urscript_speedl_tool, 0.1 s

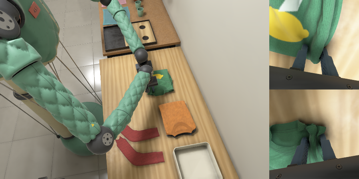R 43 1056 697, 14 99 3, -98 15 -15, 27. L 18 1056 834, 15 99 2, -98 15 -15, 28. Base. Camera 1073, -5 83 56, 100 6 0

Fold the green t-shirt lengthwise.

speedl(in_tool([0.000, 0.000, 0.000, -0.03, 0.04, -0.01]), a=5) # right
rq_move(200) # right
speedl(in_tool([-0.005, -0.004, 0.000, 0.05, 0.04, 0.00]), a=5) # left
rq_move(196) # left
set_base([0.000, 0.000, 0.00])
